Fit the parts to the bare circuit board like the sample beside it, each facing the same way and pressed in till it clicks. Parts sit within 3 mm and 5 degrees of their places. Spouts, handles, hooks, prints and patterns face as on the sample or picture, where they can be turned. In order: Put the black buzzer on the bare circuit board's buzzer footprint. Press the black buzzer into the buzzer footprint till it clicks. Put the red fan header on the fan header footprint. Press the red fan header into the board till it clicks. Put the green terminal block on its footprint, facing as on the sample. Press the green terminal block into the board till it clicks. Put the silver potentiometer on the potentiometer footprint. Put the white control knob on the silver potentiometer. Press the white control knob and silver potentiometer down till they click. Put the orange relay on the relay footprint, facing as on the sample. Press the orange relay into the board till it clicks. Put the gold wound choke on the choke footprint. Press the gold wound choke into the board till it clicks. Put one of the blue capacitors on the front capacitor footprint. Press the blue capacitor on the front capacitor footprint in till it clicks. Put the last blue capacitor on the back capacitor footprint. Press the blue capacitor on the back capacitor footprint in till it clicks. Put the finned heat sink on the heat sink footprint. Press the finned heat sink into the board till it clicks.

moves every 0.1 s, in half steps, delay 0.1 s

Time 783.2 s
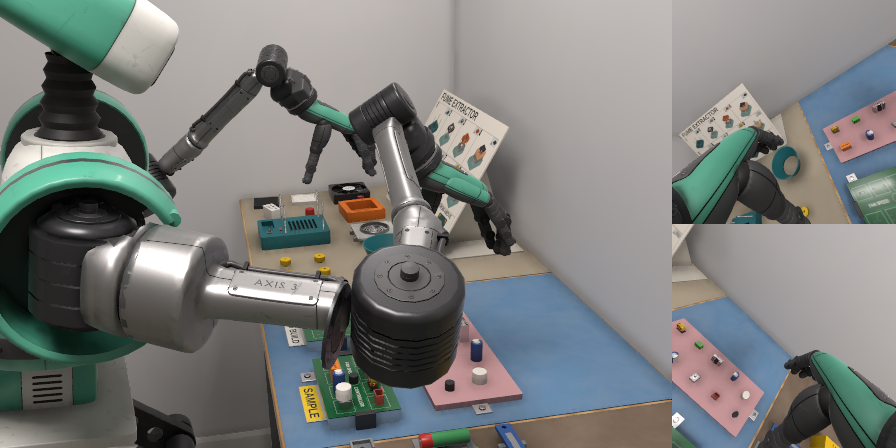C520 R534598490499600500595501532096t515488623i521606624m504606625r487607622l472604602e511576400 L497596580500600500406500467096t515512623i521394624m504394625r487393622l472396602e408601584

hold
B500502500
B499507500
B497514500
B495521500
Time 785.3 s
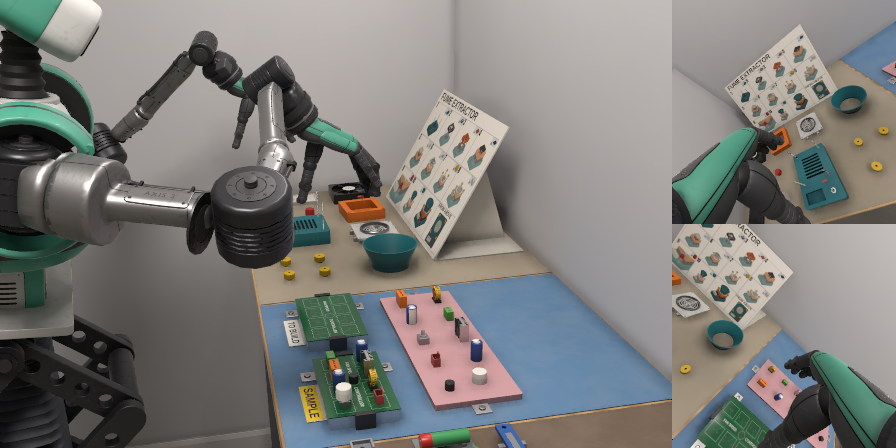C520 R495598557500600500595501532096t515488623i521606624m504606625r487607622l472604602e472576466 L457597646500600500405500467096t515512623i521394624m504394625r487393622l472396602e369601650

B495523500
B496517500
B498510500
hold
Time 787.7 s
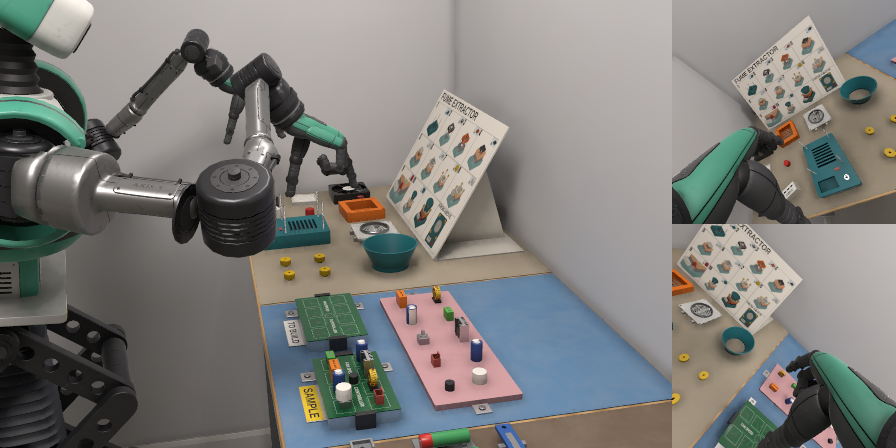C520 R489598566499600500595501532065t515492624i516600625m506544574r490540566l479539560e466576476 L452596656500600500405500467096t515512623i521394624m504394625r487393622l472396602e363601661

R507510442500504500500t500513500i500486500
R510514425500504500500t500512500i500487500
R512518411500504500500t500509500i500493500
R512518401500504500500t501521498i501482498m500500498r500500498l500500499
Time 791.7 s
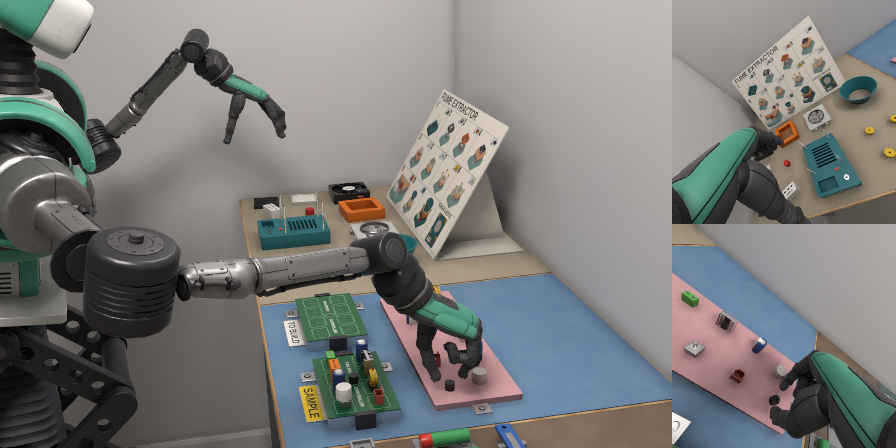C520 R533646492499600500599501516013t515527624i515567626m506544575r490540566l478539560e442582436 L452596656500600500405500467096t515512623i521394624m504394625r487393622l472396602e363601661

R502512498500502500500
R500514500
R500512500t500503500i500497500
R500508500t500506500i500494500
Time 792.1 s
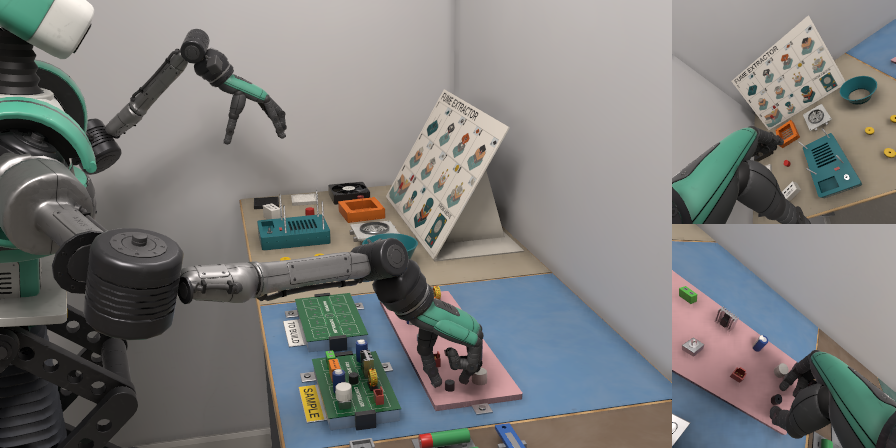C520 R533648492499600500599501515013t515527624i515567626m506544575r490540566l478539560e443583437 L452596656500600500405500467096t515512623i521394624m504394625r487393622l472396602e363601661

R500504500
Rt500505500i501494500
Rt500504500i501494500
Rt500504500i501494500
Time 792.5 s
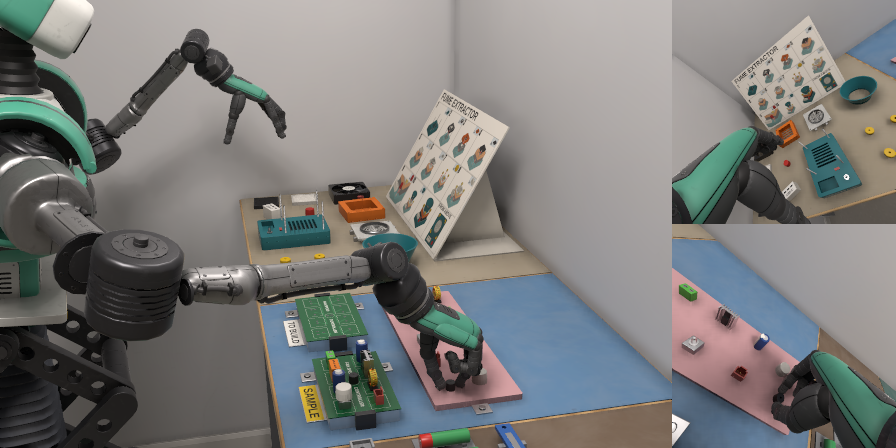C520 R534649492499600500599501515004t515533624i516560626m506544574r490540566l478539560e443583437 L452596656500600500405500467096t515512623i521394624m504394625r487393622l472396602e363601661

Rt500502499i500496498
Rt501507498i501493497m500500498r500500498l500500498
R500498500t501512496i502489496m500500497r500500497l501500497
R500484500m500500497
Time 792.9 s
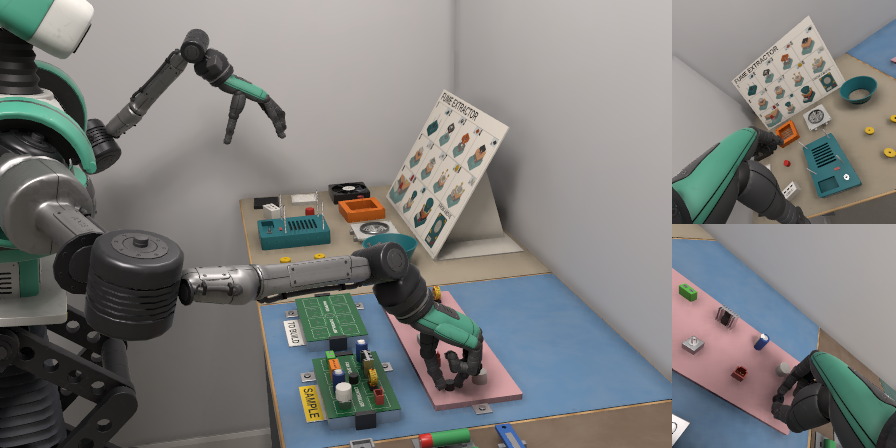C520 R534649492499600500599501515003t515533625i516558625m506544574r490540566l478539559e443583437 L452596656500600500405500467096t515512623i521394624m504394625r487393622l472396602e363601661

R498470502t501512496i501489496m500500497r500500497l501501497
R490464508m500500497r500500497
R482466521m500500497l500500498
R468478541m500500497r500500497l500500498
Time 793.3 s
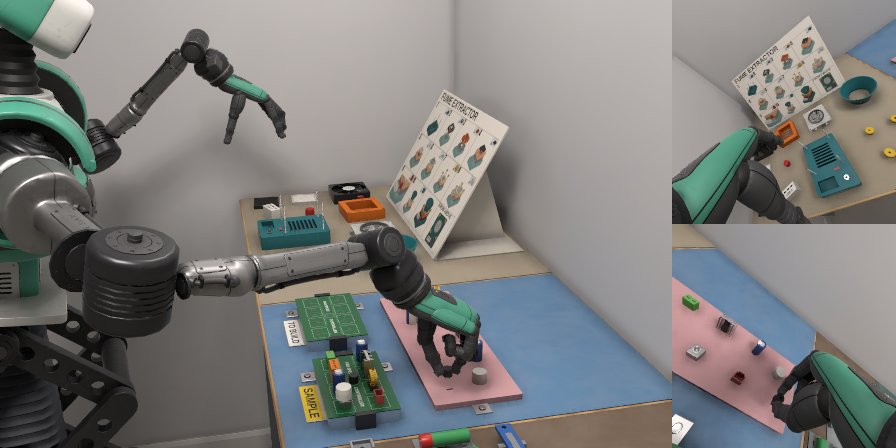C520 R532643493499600500599501515002t515534624i516558625m506544570r490540561l479540555e442582436 L452596656500600500405500467096t515512623i521394624m504394625r487393622l472396602e363601661

R457492559
R446500573m500500497r500501497l500501498
R439502580
R436500582m500500497l500501498
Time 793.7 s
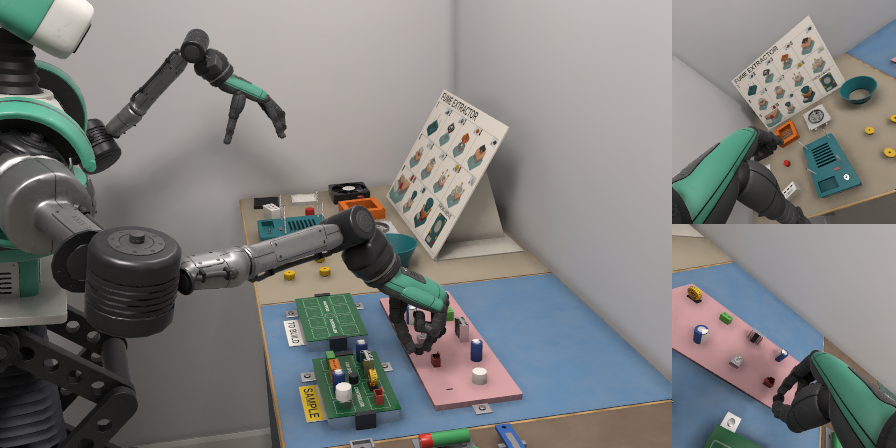C520 R522641507499600500599501515002t515534624i516558625m506544566r490541558l479540553e443582437 L452596656500600500405500467096t515512623i521394624m504394625r487393622l472396602e363601661

R436500582m500500497r500501499
R436500584
R436500584
R436500584m500501499r499501499l500501499
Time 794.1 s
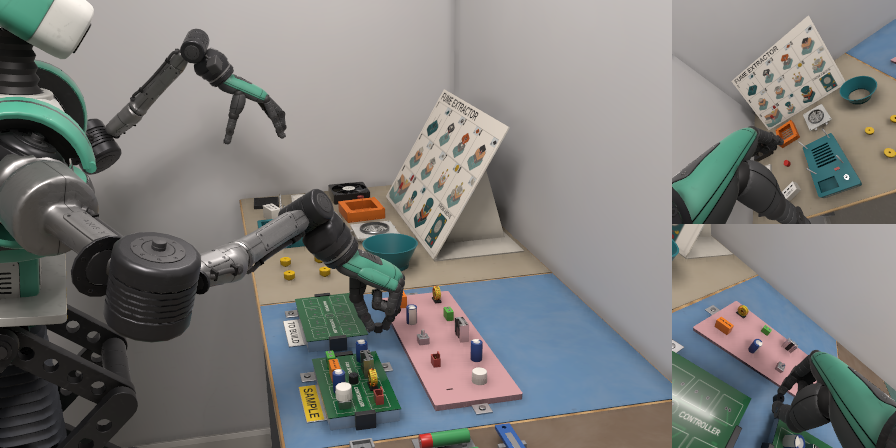C520 R508641525499600500599501515002t515534624i516558625m506544563r490542557l478541551e446586441 L452596656500600500405500467096t515512623i521394624m504394625r487393622l472396602e363601661

R438502582500502500500
R444504575
R450508564500500502500
R463512546
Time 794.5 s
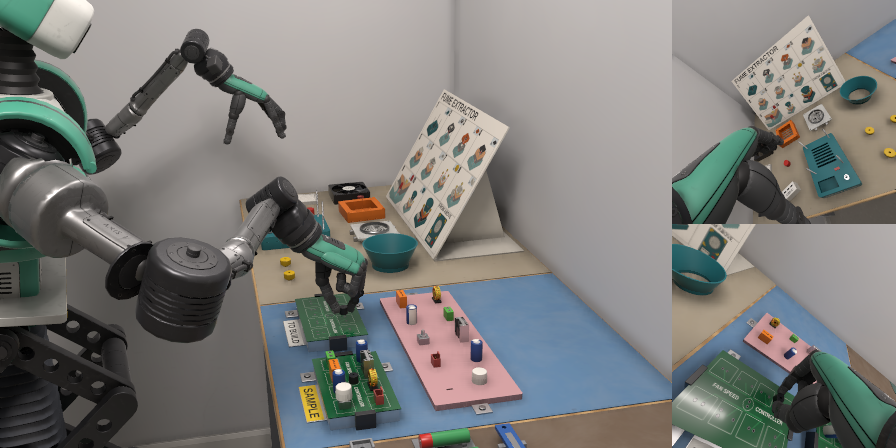C520 R494642541500600500599500514002t515534624i516558625m506545563r490542556l478542551e452592452 L452596656500600500405500467096t515512623i521394624m504394625r487393622l472396602e363601661

R478510531
R489506514
hold
hold
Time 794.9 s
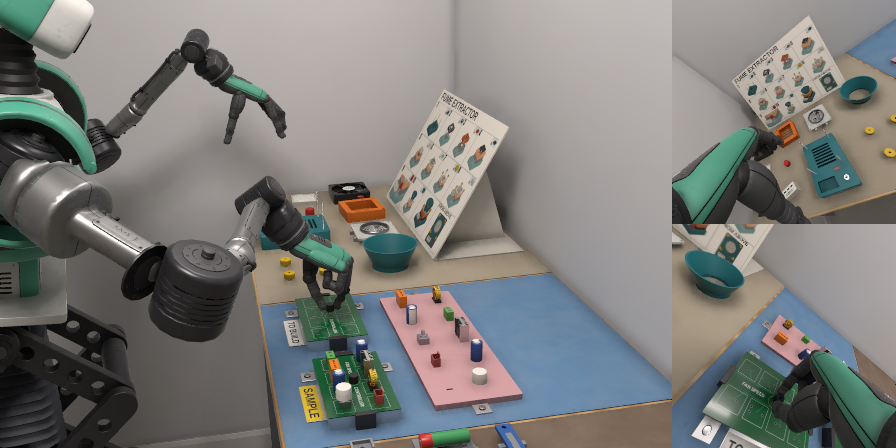C520 R490644547499600500599501514002t515534624i516558625m506545563r490542556l478542551e454595458 L452596656500600500405500467096t515512623i521394624m504394625r487393622l472396602e363601661

hold
R498504500502500498500
R498508500503500494500
R498508500
R500506498
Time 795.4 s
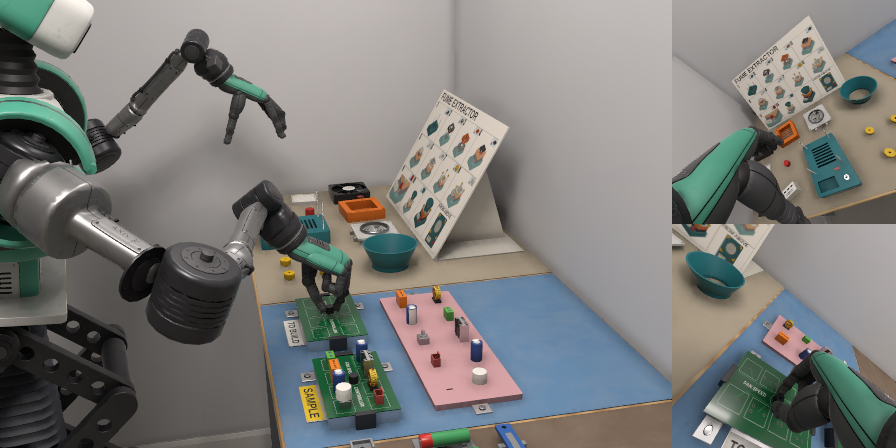C520 R490645547501600501599499514002t515534624i516558625m506545563r490542556l478542551e454595457 L452596656500600500405500467096t515512623i521394624m504394625r487393622l472396602e363601661

R500506500
R500504500
hold
hold
